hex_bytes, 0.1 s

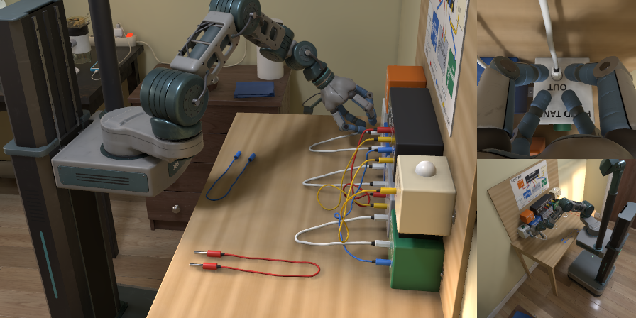R 323 704 1526, 69 72 -12, 62 -49 61, 31, tips 0 -27 156, 28 0 157, 0 24 155, -24 0 155. Base. Camera 1551, -2 47 88, 100 5 0

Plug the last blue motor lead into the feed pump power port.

7B27CA7527A585977FC518008008008008008008008118087F580080D7FF800803
